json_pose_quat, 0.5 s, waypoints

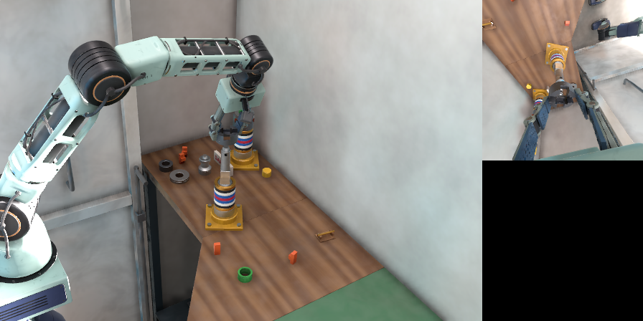R 581 58 297, 3 42 -91, -100 8 0, 57. Base. Camera -77 -1026 1092, 45 69 -57, 85 -52 4
{"arm": {"position": [0.581, 0.058, 0.297], "rotation": [0.158, -0.663, 0.717, 0.146], "gripper": 0.057}, "base": [0.000, 0.000, 0.000]}

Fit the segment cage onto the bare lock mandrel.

{"arm": {"position": [0.579, 0.059, 0.212], "rotation": [0.155, -0.660, 0.721, 0.145], "gripper": 0.044}}
